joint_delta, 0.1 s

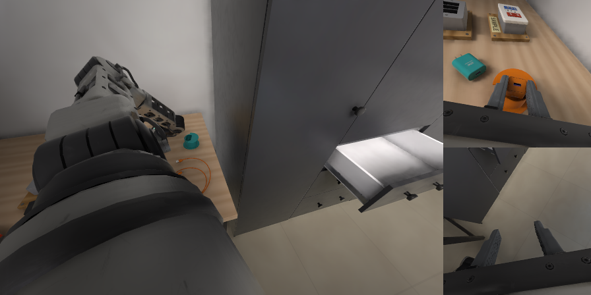R joints 18 48 -16 133 -129 90 20, 414 -218 270, 48 23 -85, 43 -90 0, 58. L joints 4 93 -59 78 -122 83 147, 79 726 178, -68 56 -47, 63 78 1, 30. Torso joints 443. Base. Head 57 42. Camera 85 67 623, 41 62 -67, 84 -55 0

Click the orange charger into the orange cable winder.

R504499499501501503501500 L497505498510504491502470 B500500500 E500500
